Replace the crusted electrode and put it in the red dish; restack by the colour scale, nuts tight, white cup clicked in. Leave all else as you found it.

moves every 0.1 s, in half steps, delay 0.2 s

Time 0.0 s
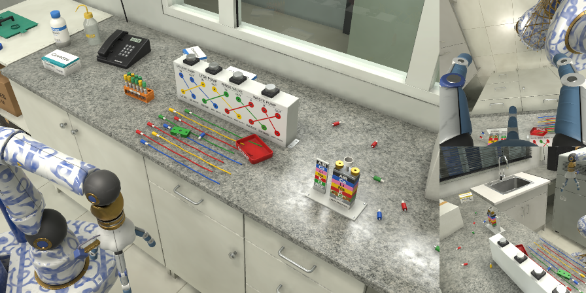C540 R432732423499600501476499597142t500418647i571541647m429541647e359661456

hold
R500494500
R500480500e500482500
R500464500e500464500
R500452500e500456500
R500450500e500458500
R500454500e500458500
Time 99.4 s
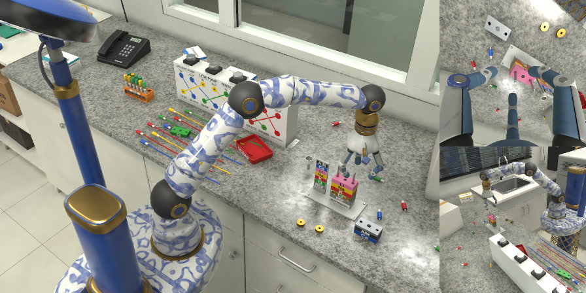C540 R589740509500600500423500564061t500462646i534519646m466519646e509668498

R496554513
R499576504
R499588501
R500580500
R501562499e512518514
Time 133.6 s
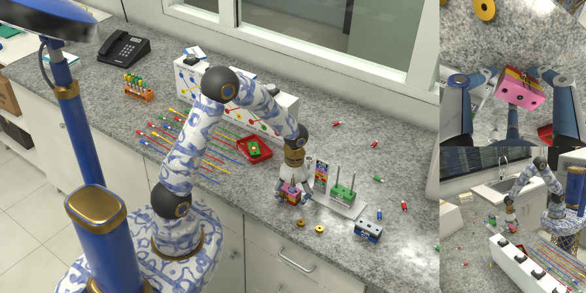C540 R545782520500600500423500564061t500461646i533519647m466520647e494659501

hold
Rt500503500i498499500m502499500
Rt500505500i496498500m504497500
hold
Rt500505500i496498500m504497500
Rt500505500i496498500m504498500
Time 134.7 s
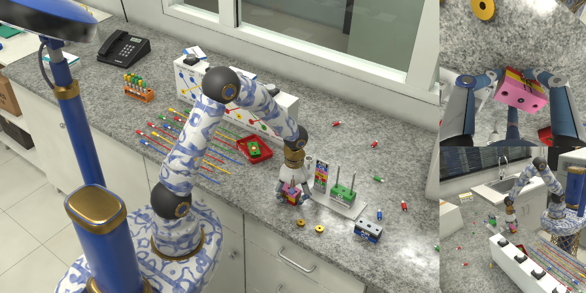C540 R545782520500600500423500564042t500471647i525515647m475514647e494659501

Rt500505499i496497498m505497498
Rt500512497i488493495m513493495
Rt500517493i481490490m520489490
Rt500513495i483491492m518490492
Rt500510496i486493494m514492494
R500494500t500509497
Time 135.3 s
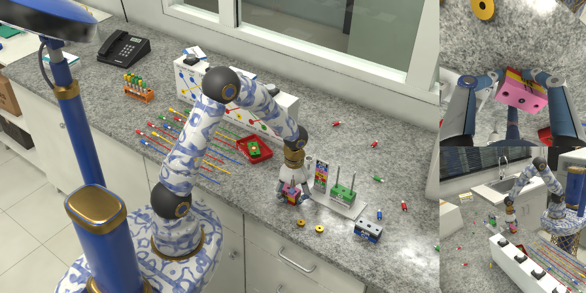C540 R545782520500600500423500564037t500474646i523513646m476513646e494659501

R500486500
R500478500
R500472500
R499472499t500510496i485493494m516492493
R500476500t500512495i483492492m518491492
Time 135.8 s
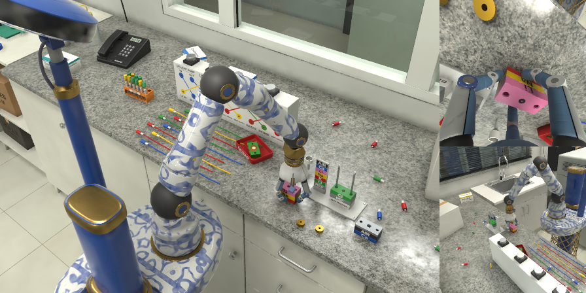C540 R545779520500600500423500564037t500474646i523513646m476513646e492658499

R500486500t500514494i481491491m520490491
Ri480490491m521490490
hold
hold
R500492500
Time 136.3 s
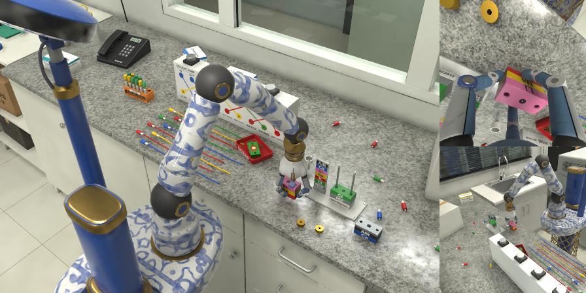C540 R545775520500600500423500564036t500475646i523513646m477514646e490656498

R500482500
R503468500
R507456498
R518442495
R531430493
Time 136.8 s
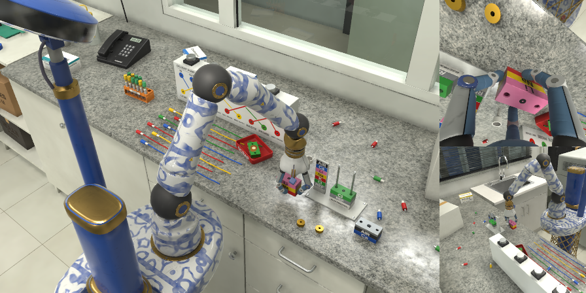C540 R546769520500600500423500564036t500475646i523513646m477514646e488655496

R548426492
R560426490
R572432487
R579436485i479491491
R584446485e546526515
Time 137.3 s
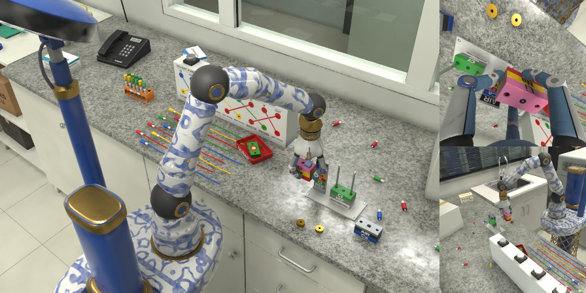C540 R559750518500600500423500564036t500475645i523513646m477514646e489654493

R586456486
R579468488
R572478487
R556490489
R542500493
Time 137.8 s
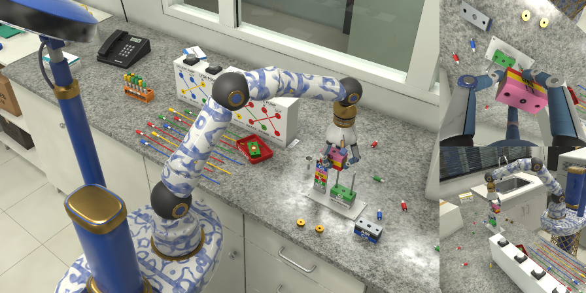C540 R581739514500600500423500564036t500475645i523513646m477514646e503663496

R525506496
R513508498
R503506500i479491490m522490490
hold
hold
